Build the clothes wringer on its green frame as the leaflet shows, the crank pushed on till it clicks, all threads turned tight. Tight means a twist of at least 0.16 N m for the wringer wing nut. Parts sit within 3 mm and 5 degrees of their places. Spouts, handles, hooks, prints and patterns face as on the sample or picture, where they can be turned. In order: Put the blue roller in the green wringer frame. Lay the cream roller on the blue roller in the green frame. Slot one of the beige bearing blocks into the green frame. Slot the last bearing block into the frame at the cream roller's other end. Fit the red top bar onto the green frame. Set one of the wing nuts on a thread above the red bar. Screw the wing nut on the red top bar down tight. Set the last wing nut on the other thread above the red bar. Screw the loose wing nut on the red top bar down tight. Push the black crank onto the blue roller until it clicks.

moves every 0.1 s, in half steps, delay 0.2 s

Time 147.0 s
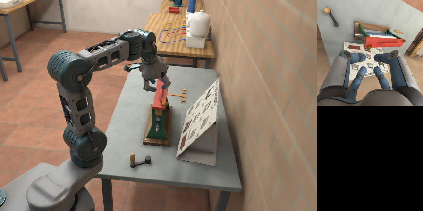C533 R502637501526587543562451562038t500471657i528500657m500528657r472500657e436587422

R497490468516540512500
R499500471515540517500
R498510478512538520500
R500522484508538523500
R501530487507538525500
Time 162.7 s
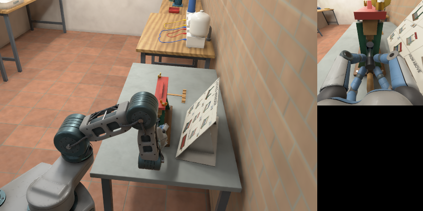C533 R505705504510536593568566467037t500472657i528500657m500528657r472500657e489621426

R498498478
R497498457
R496498445
R495500441
R494496433
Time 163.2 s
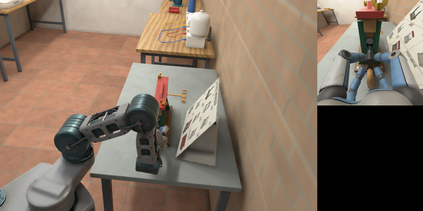C533 R504704497510536593568566467042t500470657i530500657m500530657r470500657e489621422

R493492427
R494486431
R496482441500498500500
R496482454e471484469
R496484464e467488484
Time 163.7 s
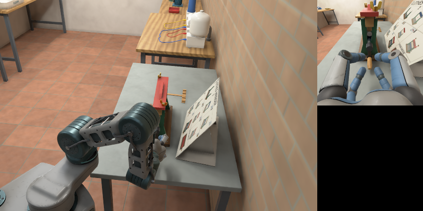C533 R502702480511536593568566467042t500470657i530500657m500530657r470500657e487618406

R497492480e479494493
R500498494
hold
hold
hold
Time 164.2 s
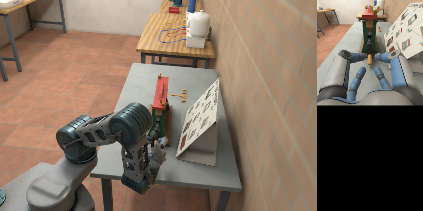C533 R502700473510536593568566467042t500470657i530500657m500530657r470500657e482615401

hold
hold
hold
hold
hold
